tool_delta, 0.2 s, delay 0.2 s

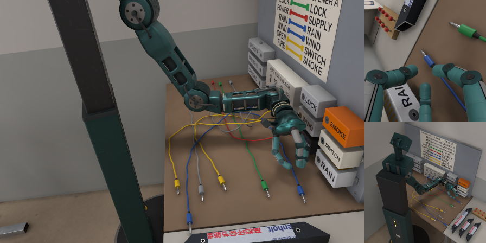R 277 538 583, 2 67 -74, -2 74 67, 27, tips 0 -22 152, 19 11 152, -18 11 152. Base. Camera 605, -6 52 85, 99 11 0

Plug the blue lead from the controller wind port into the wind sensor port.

R498504529511501501492t500504499i494497498m505497498 B500500500
